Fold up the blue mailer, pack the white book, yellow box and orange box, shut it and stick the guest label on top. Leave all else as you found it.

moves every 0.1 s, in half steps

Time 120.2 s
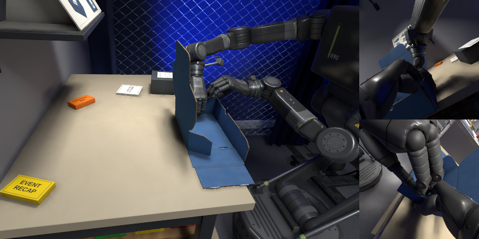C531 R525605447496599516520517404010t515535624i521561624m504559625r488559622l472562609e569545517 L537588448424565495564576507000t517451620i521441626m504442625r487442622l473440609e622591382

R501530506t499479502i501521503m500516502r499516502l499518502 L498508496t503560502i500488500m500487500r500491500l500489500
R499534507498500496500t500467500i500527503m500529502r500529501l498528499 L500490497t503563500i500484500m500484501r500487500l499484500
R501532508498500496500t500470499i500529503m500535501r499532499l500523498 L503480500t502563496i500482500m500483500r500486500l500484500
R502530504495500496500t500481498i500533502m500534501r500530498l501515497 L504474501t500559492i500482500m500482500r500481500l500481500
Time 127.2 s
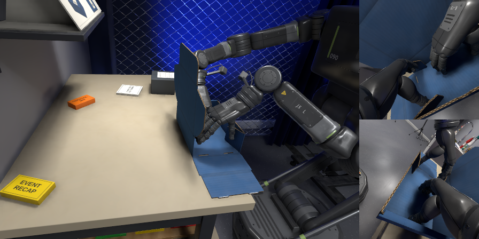C531 R528605423503600498517498402081t515499625i520595625m504595626r488595621l473596606e569550505 L534597394495600499598505518095t515508624i521397625m503398626r487397622l472399604e619581354

L500500490m501498499
Rm498503500 L509496451500496500500
L516492426500496503500t501502499
L521490420499496507500t500501499
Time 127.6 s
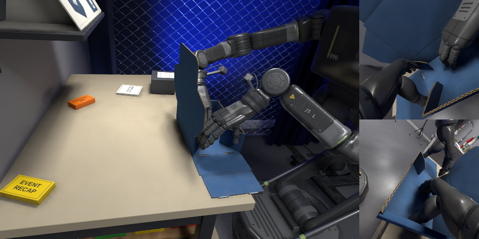C531 R528605424503600499517498402081t515499625i520595625m504595625r488595621l473596606e569550505 L537596384494600499598507520096t517509624i521397625m504396625r487397622l472399604e622581350

L524486422498496512500t499500500
Rt499508500 L529484426496498517500t498500500
L524486445496500515500t498500501
L513492472497500507500
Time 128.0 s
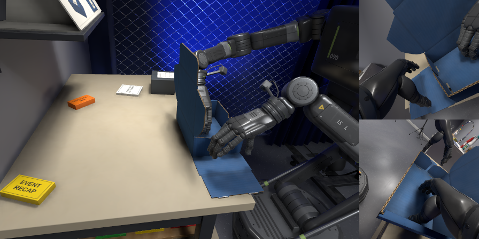C531 R528605423503600499517498402082t515499624i520595625m504595625r488595621l473596606e569550505 L542593371483599496596517521096t515510624i521397625m504396625r487397622l472399604e634581339

L501498493
Rt499508501
hold
Rm499502501
Rt499508501
L497502500
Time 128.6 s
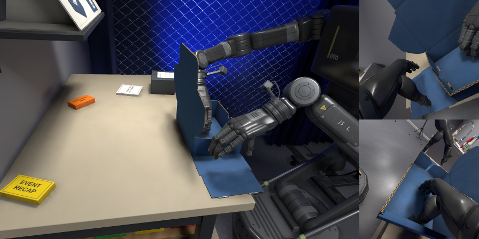C531 R528605423503600499517498402082t515498624i520595625m504595625r488595621l473596606e569550505 L542593370483599496596517521096t515509624i521397625m504396625r487397622l472399604e635581339

L497504497
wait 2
Rt499509501 L497500500
Rm499502501
L504502498502500501500t500502500i500499500m500499501r500498500l500498499
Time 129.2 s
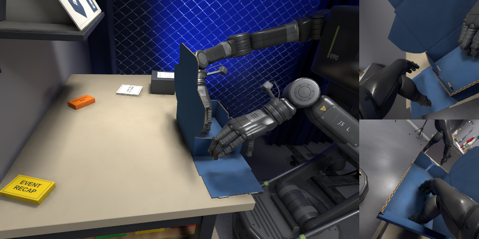C531 R528605423503600499517498402082t515499624i520595625m504595625r488595621l473596606e569550505 L542594370483599496596517521096t515509624i521397625m504396625r487397622l472399604e635581338

L538512492501504508500t500503499i500497499m500497500r500497500l500497498e553502473
L578524483499506514500r500497500e605500453
Rt498509502m498501502 L600528478498508519500
R503526503 L603528478496510520500
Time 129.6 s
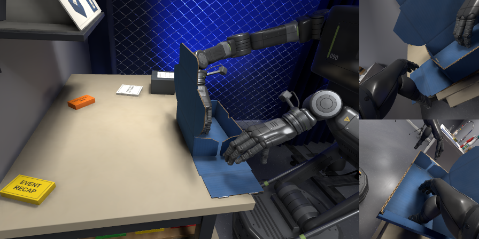C531 R528605423503600499517498402082t515499624i520595625m504595625r488595621l473596606e569550504 L555597367474597496595526517096t515512623i521395625m504394625r487393622l473398604e653580331

L599530480498510519500
L595532481498510519500
Rt500505500i500497500m500499500 L581538483498506519500
Rt501510501i500494501m500498500 L567550487496502520500
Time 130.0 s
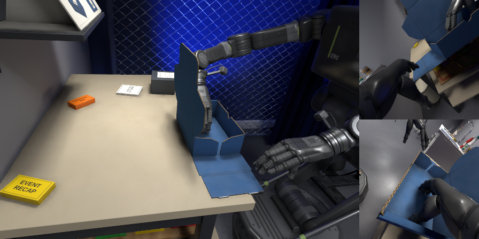C531 R528605423503600499517498402081t515498625i520595625m503594626r488595621l473596606e569550505 L574603363460592496591540510096t515512623i521395625m504393625r487393622l473399604e682573325

Rt501517501i500490501m501496500 L543568491497496523500
Ri500493501 L519582495497490523500
Rt500514501i500498500m500497500 L500586497495488522500
Rt500510501i500501500m500497500 L484580500495488519500e529574629
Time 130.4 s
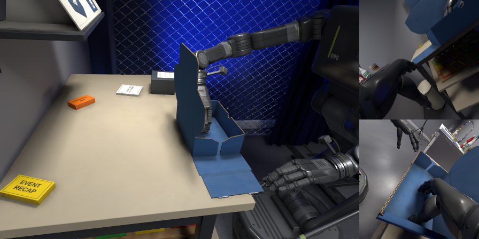C531 R528605423503600499517499401078t515498625i520588626m504594625r488595621l473596606e569550504 L579618361445583492582555514096t515512623i521395625m504393625r487393622l473398604e699583344

Rt500508501i500502500m500498501 L473560499497490513500e502558602
Rt500506501i500503500m500498501 L464540497498492509500e483544571
Rt500504501i500504500m500499501 L459520493e471528530
Rt500504500 L458502492500498503500e465514495
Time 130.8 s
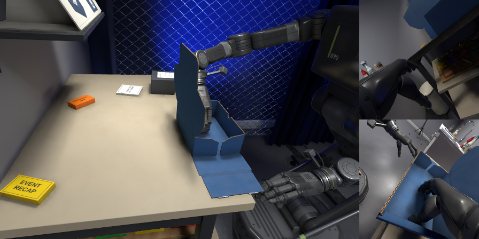C531 R528605423503600499517499401079t515498625i521591626m504594625r488595621l473596606e569550504 L573627360440579487577561517096t515512623i521395625m504393625r487393622l473398604e697593359

Rt500507501i501500500m500499501 L471470492504500501500
Rt500512501i500497500m500498501 L485442496509500502500
L492428504513500503500
Rt500510501i500499500 L491428511517500504500
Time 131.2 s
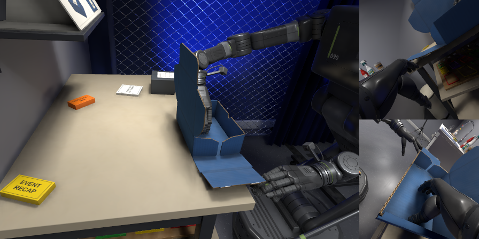C531 R528605423502600499517499401079t515498625i521590626m504594625r488595621l473596606e569550504 L569618360439578492576562521096t515512623i521395625m504394625r487393622l473398604e693590351

Rt500509501m500499501 L488430518520500504500
Rt500507501i500502500 L486430524522500505500m500499500
Rt500506501 L482432532525500504500
Rt500505501 L480438541526500506500e472504490
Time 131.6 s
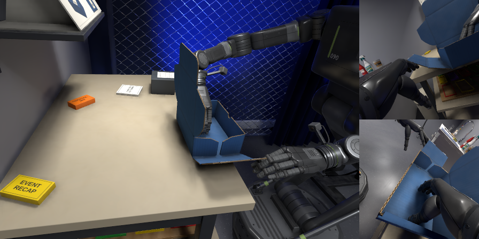C531 R528605423502600499517499401080t515498625i521591626m504594625r488595621l473596606e569550504 L567604365436577504574560531096t515512623i521396625m504394625r487393622l473398603e690588346

L477442548529500508500
Rt500507501 L474448551529500508500
Rt500509501i500499500 L470454556530498511500i500496499
Rt500510501i500498500m500499501 L468460559528498513500
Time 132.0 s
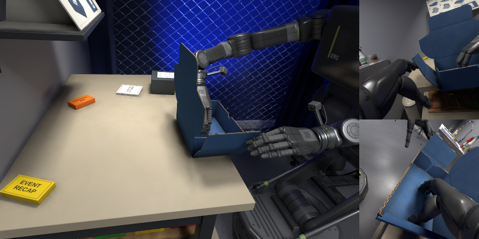C531 R528605423502600499517499401080t515497625i521591626m504593625r488595621l473596606e569550504 L562592376431570519570557543096t515512623i521395625m504393625r487393622l473398603e683593350

L467472553521498515500i501497499
L464480545516500515500
Rt500508501 L458488533508502512500
Rt500507501i500501500 L454494522501506508500
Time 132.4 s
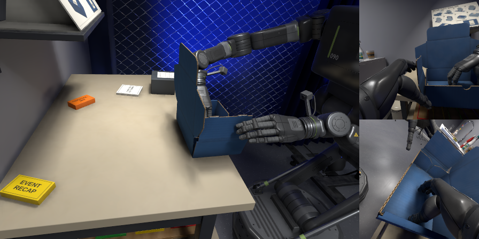C531 R528605423502600499517499401079t515498625i521590626m504594625r488595621l473596606e569550504 L555587385424560527564558551096t515512623i521392623m504393625r487393622l473397603e677599362

L453496514494514501500
Rt500506501i500502500 L458498510489520494500i501501500
L467496509486524489500i501501501e439462407
L476500514481524485500
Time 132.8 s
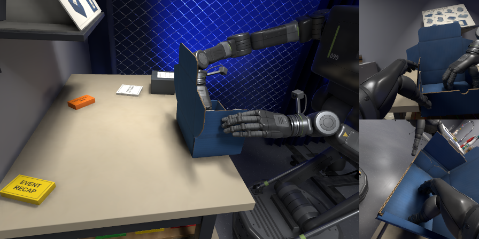C531 R528605423502600499517499401080t515497625i521591626m504594625r488595621l473596606e569550504 L547586388429563532571559539096t515512623i521393624m504393625r487393622l473397603e666596351

Rt500509501i500499500 L482500513478522480500i501501501
Rt500510501i500498500 L485502516475518477500
L485504516473512476500i501501501
L486506517472508475500
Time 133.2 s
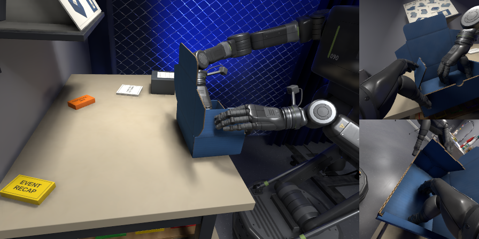C531 R528605423502600499517499401079t515498625i521590626m504594625r488595621l473596606e569550504 L545587391445579526584552518096t515512623i521393624m504393625r487393622l472397603e650586338

Rt500509501 L486508514470504473500i500502501
Rt500507501i500501500 L487508513469500475500
L487508513469498475500
Rt500506501i500502500m500499501 L488508511469496475500
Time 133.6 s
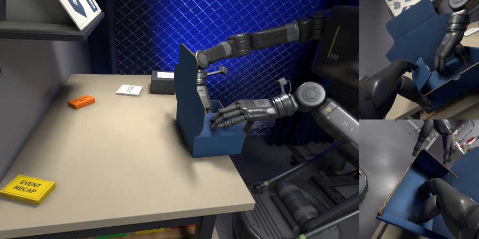C531 R528605423502600499517499401079t515498625i521590626m504594625r488595621l473596606e569550504 L544588392458590510591541509096t515512623i521395624m504393625r487393622l472397603e640584340

L488510511468494476500
L490510510468494476500
Rt500508501i500499500 L491510508468494476500
Rt500510501i500498500m500498500 L491510508468494479500e443482529
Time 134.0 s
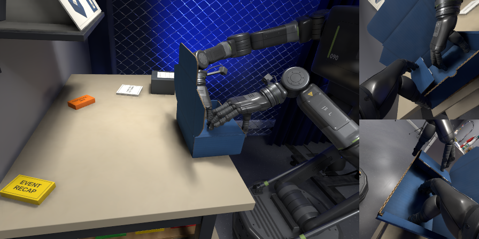C531 R528605423503600499517499401080t515498625i521591626m504594625r488595621l473596606e569550504 L543590393473595487596528505096t515512623i521395624m504393625r487393622l472397603e627582346

Rt500511501 L493508505480496486500
Rt500510501 Li500499500
Rt500509501
Rt500508501m500498501
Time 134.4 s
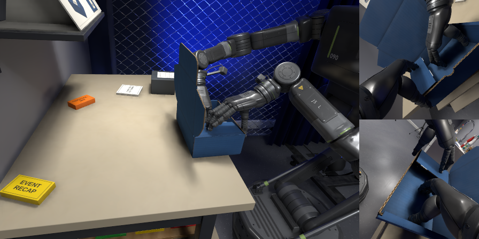C531 R528605423503600500517499401079t515498625i521590626m504594625r488595621l473596606e569550504 L542591394479595478597523505096t515512623i521395624m504393625r487393622l472397603e622580348

R503526505500500497500t500507501i500501500
Rt500506501
Rm500499501
Rt500505501 L500498497501504493500t500490501i500506501m500506500r500506500l500505503
Rt500506501 L504492495502512481500t500484501i500511501m500512500r500511500l500509505
Rt500507501m500499501 L505488494504518470500t500484501i500512501m500512500r500512500l500510505
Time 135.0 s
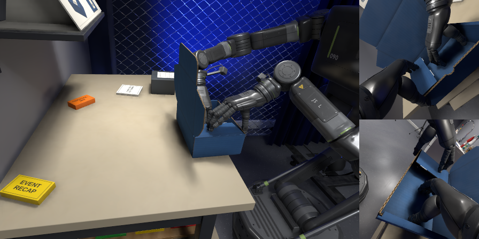C531 R528605423503600499517499401080t515498625i521591626m504594625r488595621l473596606e569550504 L543590393483596480598518501092t515506624i521399626m504398625r487399622l472401605e622579347

Rt500509501i500499500m500498501 L507486495504520467500t500501500m500513500r500512500l500510504
Rt500510501 L505488494505522468500i500509499m500513500r500512500l500509502
Ri500498500 L504490495505524471500t499506500i500510499m500513500r500512500l500510501
Ri500499500 L502492494504526475500i500511500m500512501r500505500l500502500
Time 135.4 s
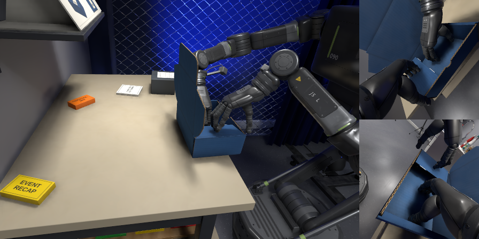C531 R528605423503600499517499401079t516498625i521590626m505594625r488595621l473596606e569550504 L545588392503599484598494484078t515507624i521414625m504413625r487416622l473417610e616572345

Rt500509501 L499494492504530483500t500489501i500501500m500501500r500502500
L495498491505532491500t500473501i500507500m500503500r500501500l500498499
Rt500508501 L492502491507534495500t501460497i500513499m500506499r500502500l500501500
L489504491505536497500t502462494i500518498m500509499r500504500l500503500
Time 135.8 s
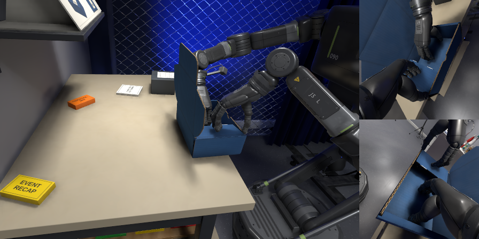C531 R528605423503600499517499401079t516498625i521590626m505594625r488595621l473596606e569550504 L545587391506599486593489464049t515483625i521421625m504418625r487417622l473415609e617571343

Rt500507501i500501500 L488506490506538499500t502468490i500519496m500513498r500503500
Rm499499501 L488506490506538499500t499516502i500492501m500499501
L489506491506538499500
L489506491507536501500t498527505m500492502
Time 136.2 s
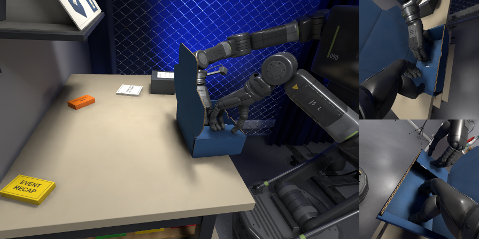C531 R528605423502600499517499401079t515498625i521591626m504594625r488595621l473596606e569550504 L543587389503599489579491439032t516472623i521427625m504423625r487420622l473417610e618569340

L489512488508536499500t499515501i500491500m500495501
Rt500509501i500499500m500498501 L489516486510536500500t498512500i500494500
L489518488512536502500
L488516490513534503500t499501500i500501500
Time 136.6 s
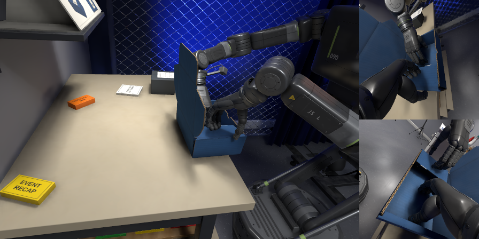C531 R528605423502600499517499401079t515498625i521590626m504594625r488595621l473596606e569550504 L541588388499600497561498421054t515488624i521417625m504421624r487420622l473417610e618568339

L489518491513534503500t500498500i500503500m500497502
L488518493512534502500
L488518493512534502500
Rt500508501 L488518496512534502500m499496502
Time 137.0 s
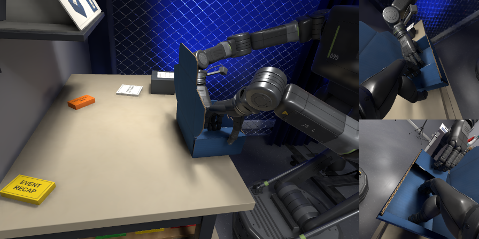C531 R528605423502600499517499401079t515498625i521590626m504594625r488595621l473596606e569550504 L538590387496600507539508408051t515487624i521420625m504421625r487420622l473417610e616567340

L488518496512536502500
Rt500507501 L490514497509528502500
Ri500501500 L494510498504514501500
hold
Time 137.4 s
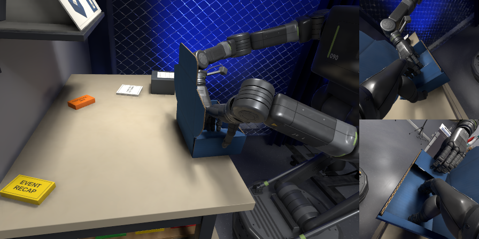C531 R528605423503600499517499401079t515498625i521590626m504594625r488595621l473596606e569550504 L537591386496599515521516404053t515487624i521420625m504417626r487420622l473417610e613566342

Lm500501500
L499506502497500497500
Rt500509501i500499500 Lm500502500
Lt500497500i500503500m500503500r500503500l500501500
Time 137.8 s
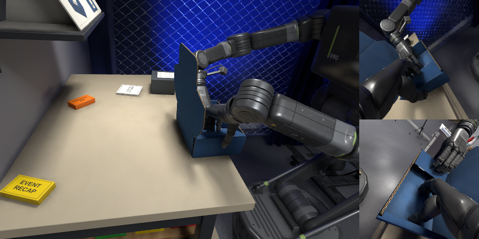C531 R528605423503600499517499401079t515498625i521591626m504594625r488595621l473596606e569550504 L537591386496599515521516403053t515487624i521420625m504418626r487420622l473417610e613566343

L500514503493500497500t500495500i500505500m500506499r500505500l500504500
L499520507488500496500r500505500
L501526508484500495500t500496500i501500500m500501499r500505500l500503500
L501528508484498495500t500497500i500498500m501498500r500505500l500503500
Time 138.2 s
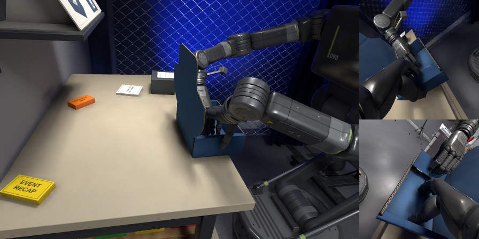C531 R528605423503600499517499401079t516498625i521590626m504594625r488595621l473596606e569550504 L537595387499600507521507403045t515481624i521422625m504420625r487426622l473422610e612566344

Rt500508501 L501528506483498496500t500497500r500505500l500504500
Ri500501500 L500526503483500496500t500497500r500501500
Rt500507501 L499524502483500496500t500497500r500499500l500504500
L499524502484500495500t500497500l500504500
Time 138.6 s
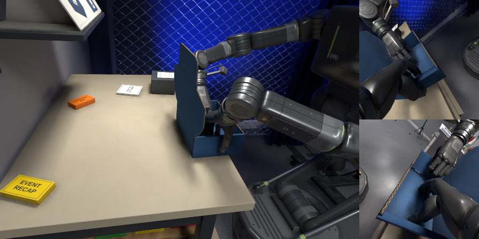C531 R528605423503600499517499401079t516498625i521591626m504594625r488595621l473596606e569550504 L537600387501600497521496402043t515478624i521421625m504419625r487426622l472426609e611566345

L499518502487500497500t500497500l500504500
Rt500509501i500499500 L498512499491500498500t500497500l500504500
L500506497t499497500l500505500
L500504497l500505500
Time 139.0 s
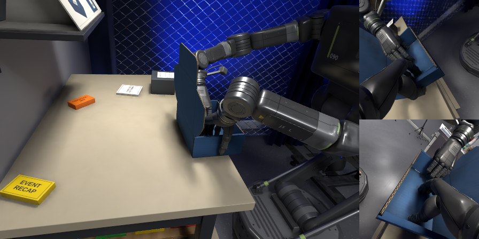C531 R528605423503600499517499401079t516498625i521590626m504594625r488595621l473596606e569550504 L537602387502600491521491403039t515475624i521421625m504419625r487426622l472432610e610566346

L500504497498500499500t500497500l500505500
Rt500508501 L500504497t500497500l500506500
L501502496504500501500l500501500
L501498493512498502500t500501500r500499500l500493500
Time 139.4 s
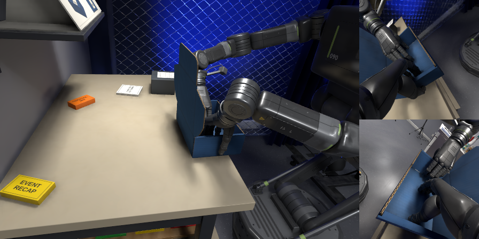C531 R528605423503600499517499401079t516498625i521590626m504594625r488595621l473596606e569550504 L537602386501600493521493402037t515473624i521421625m504419625r487426622l472434610e610566346

Ri500501500 L501496493516498503500t501489497i500507499m500504499r500501500l501489499
Rt500507501 L499496494516500503500
L499498494515500504500t500496499i500504500m500502500r500501500
L499496494515500504500t500497499i500503500m500501500r500502499l499500500
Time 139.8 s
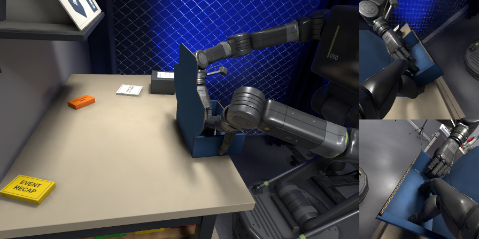C531 R528605423503600499517499401080t516498625i521591626m505594625r488595621l473596606e569550504 L537602385499600504521504402030t515468623i521424625m504422625r487425622l473424609e613568344

Rt500509501i500499500 L501496496516500503500t500497500i500504500r500502499l500501500
L499496494514500501500t500495499m500502500
L501498496509500502500t501494499i500505499l500501500
L500498497t501493498i500506499m500502500
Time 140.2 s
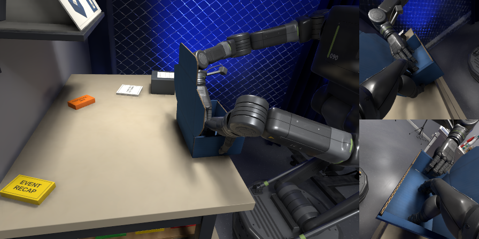C531 R528605423503600499517499401079t516498625i521590626m505594625r488595621l473596606e569550504 L538601385497599512521513403026t515466623i521425625m504424625r487426621l473425609e615569343

Lt501492498i500507499m500502500
Rt500508501 Li500507499m500502500r500502500l500501500
Lt501491498i500508499m500503500r500501500
Rt499507501i500501500 L499498502503500500500t501490497i500508499r500501500l500501500
